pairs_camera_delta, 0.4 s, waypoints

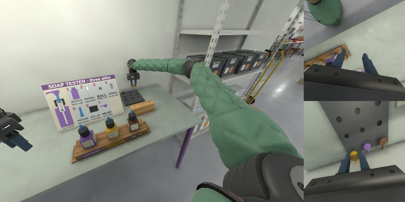R -177 -156 990, -8 72 69, -94 17 -28, 26. L -455 152 349, 0 82 58, -98 -12 17, 51. Base. Camera 540, 1 -82 -58

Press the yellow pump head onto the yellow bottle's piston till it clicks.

R: position x=-8 y=+15 z=-115 rotation rx=-5.5 ry=+25.8 rz=+20.7 grip=-8 | L: position x=+1 y=+0 z=-1 | base forward=+0 left=-1 turn_left=+0.0
